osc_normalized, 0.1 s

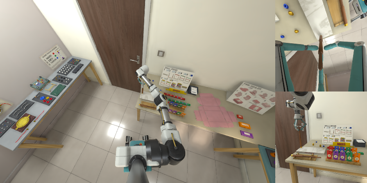R 743 -95 217, 0 0 -100, -35 94 0, 21, tips 0 -17 167, 14 8 167, -15 8 167. Base. Camera 50 -7 1198, 53 -1 -85, -3 -100 0

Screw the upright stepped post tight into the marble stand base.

[-0.001, -0.003, -0.001, 0.001, 0.001, 0.322, 0.76, 0.000, 0.000, 0.000, 0.000, 0.000, 0.000, 0.000, 0.000, 0.000, 0.000, 0.000, 0.000]
